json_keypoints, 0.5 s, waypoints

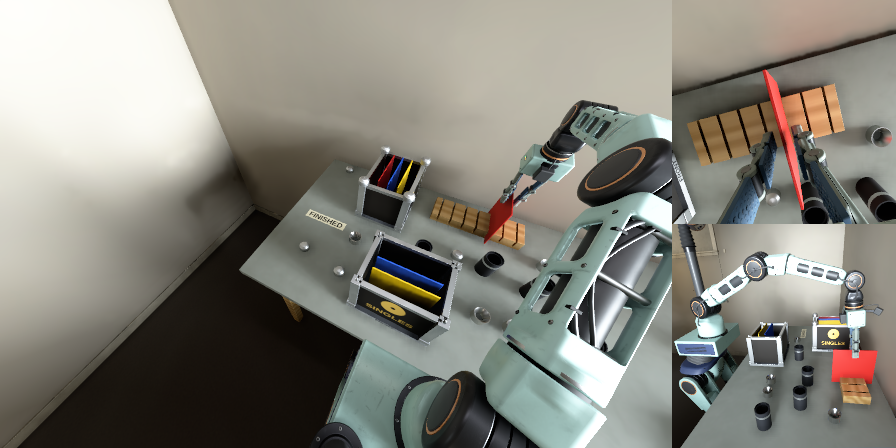R 718 -97 168, 11 -1 -99, 1 -100 1, 24. Base. Head 28 52. Camera -14 170 698, 54 29 -79, 47 -88 0
{"arm": {"points": [705.4, -95.9, 287.7, 718.1, -74.7, 168.3, 718.4, -118.7, 168.6]}, "base": [0.0, 0.0, 0.000], "head": [0.489, 0.908]}

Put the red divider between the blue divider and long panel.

{"arm": {"points": [703.1, -96.3, 287.1, 717.1, -86.6, 167.9, 717.2, -106.6, 168.0]}, "base": [-0.1, -0.1, 0.000]}
